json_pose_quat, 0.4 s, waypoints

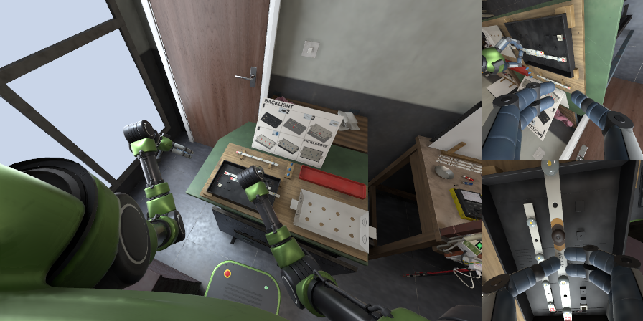R 505 80 915, 4 0 -100, -99 10 -4, 4, tips 0 -11 130, 12 11 131, -12 11 131. L 511 405 1052, 29 -64 -72, 33 77 -55, 22, tips 0 20 146, 12 -19 146, -12 -19 146. Base. Camera 103 24 1710, 55 17 -82, 29 -96 0
{"right": {"position": [0.505, 0.080, 0.915], "rotation": [0.014, -0.669, 0.743, -0.014], "gripper": 0.004, "thumb": [0.000, -0.011, 0.130], "index": [0.012, 0.011, 0.131], "middle": [-0.012, 0.011, 0.131]}, "left": {"position": [0.511, 0.405, 1.052], "rotation": [0.196, 0.112, 0.920, -0.321], "gripper": 0.022, "thumb": [0.000, 0.020, 0.146], "index": [0.012, -0.019, 0.146], "middle": [-0.012, -0.019, 0.146]}, "base": [0.000, 0.000, 0.000]}

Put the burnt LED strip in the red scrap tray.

{"right": {"position": [0.578, -0.069, 0.915], "rotation": [0.017, -0.652, 0.757, -0.025], "gripper": 0.000, "thumb": [0.000, -0.004, 0.126], "index": [0.012, 0.005, 0.128], "middle": [-0.012, 0.005, 0.128]}, "left": {"position": [0.512, 0.405, 1.052], "index": [0.012, -0.018, 0.146], "middle": [-0.012, -0.018, 0.146]}}
